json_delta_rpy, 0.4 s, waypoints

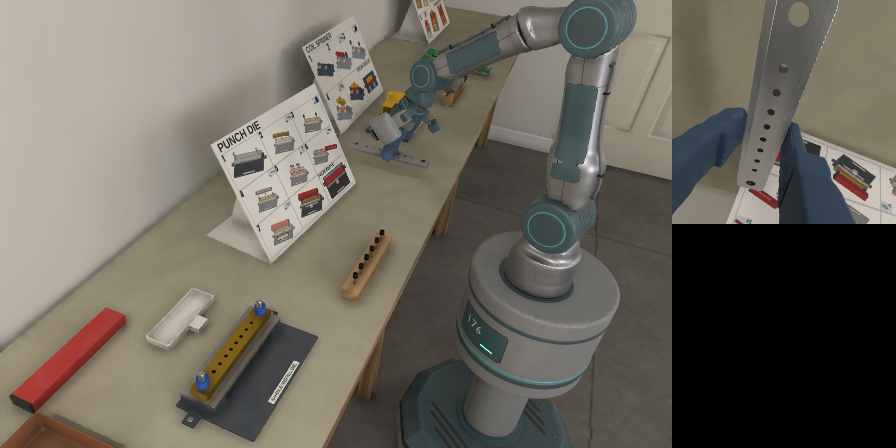R 204 -426 135, 19 -26 -94, 78 63 -2, 38. Base. Camera 940 584 820, -41 -69 -60, -88 47 6

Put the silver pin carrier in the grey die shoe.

{"arm": {"position": {"x": 120.8, "y": 85.9, "z": 23.7}, "rotation": {"roll": 0.4, "pitch": -0.5, "yaw": 5.7}, "grip": 0.31}}
